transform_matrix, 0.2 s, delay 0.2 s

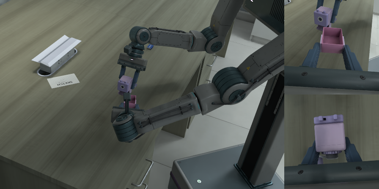R 568 -204 85, 34 37 -86, 73 -68 0, 45. L 622 -31 115, -40 -85 -34, -91 42 0, 45. Camera 1055 957 1013, -35 -71 -61, -93 37 10
right matrix: 0.587 0.732 0.345 0.568 0.630 -0.681 0.373 -0.204 0.508 -0.002 -0.861 0.085; gripper: 0.045
left matrix: -0.143 -0.905 -0.400 0.622 -0.312 0.425 -0.850 -0.031 0.939 0.003 -0.344 0.115; gripper: 0.045

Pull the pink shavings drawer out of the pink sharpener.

right matrix: 0.614 0.700 0.365 0.569 0.607 -0.714 0.349 -0.209 0.505 0.007 -0.863 0.040; gripper: 0.035
left matrix: -0.143 -0.905 -0.400 0.622 -0.312 0.425 -0.850 -0.031 0.939 0.003 -0.343 0.115; gripper: 0.037
